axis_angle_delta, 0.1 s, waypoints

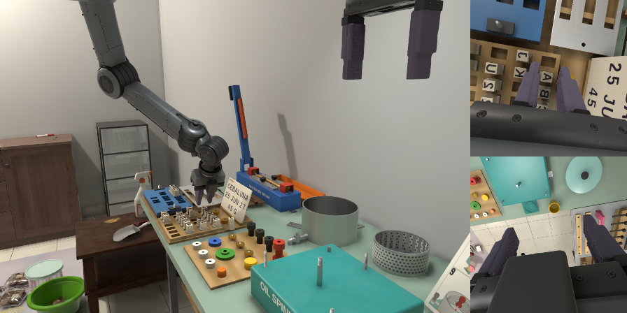R 340 -413 460, 0 0 -100, 0 -100 0, 94. L 317 242 71, 0 50 -86, 100 0 0, 27. Base. Camera -26 -740 455, 41 88 -23, 90 -43 -2

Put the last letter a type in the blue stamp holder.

right position: 0.0 0.1 0.0; rotation: 1.00 0.00 -0.01 0.1
left position: 0.1 -0.3 -0.6; rotation: -0.81 0.31 -0.49 0.2
base: 0.0 0.0 0.0
